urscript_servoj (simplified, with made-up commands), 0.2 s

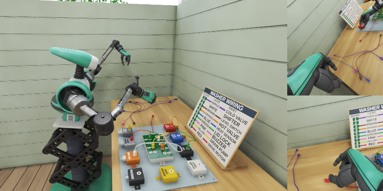R joints 73 54 -55 122 47 -66 101, 561 -82 175, 26 65 -71, 93 -37 0, 15, tips 15 26 125, 15 68 125, 7 44 74, -10 40 66, -21 39 59. L joints 135 78 -76 91 109 -101 -8, 422 386 380, 0 -1 -100, -85 52 0, 16, tips 15 -25 124, 16 -68 125, 7 -43 74, -10 -40 65, -21 -39 60. Torso joints 205. Base. Camera 298 -1207 594, 17 93 -32, 98 -18 0
right: servoj([1.2777, 0.9379, -0.9558, 2.1266, 0.8256, -1.1531, 1.7625])
right: rq_move(214)
right: set_thumb([0.015, 0.026, 0.125])
right: set_index([0.015, 0.068, 0.125])
right: set_middle([0.007, 0.044, 0.074])
right: set_ring([-0.010, 0.040, 0.066])
right: set_little([-0.021, 0.039, 0.059])
left: servoj([2.3593, 1.3562, -1.3290, 1.5899, 1.9107, -1.7670, -0.1364])
left: rq_move(213)
left: set_thumb([0.015, -0.025, 0.124])
left: set_index([0.016, -0.068, 0.125])
left: set_middle([0.007, -0.043, 0.074])
left: set_ring([-0.010, -0.040, 0.065])
left: set_little([-0.021, -0.039, 0.060])
set_torso([0.205])
set_base([0.000, 0.000, 0.0000])

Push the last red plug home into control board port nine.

right: servoj([1.2096, 0.9491, -0.9790, 2.1323, 0.7540, -1.0983, 1.7825])
right: set_middle([0.006, 0.044, 0.074])
left: rq_move(214)
left: set_thumb([0.016, -0.026, 0.124])
left: set_index([0.015, -0.069, 0.125])
left: set_middle([0.006, -0.043, 0.074])
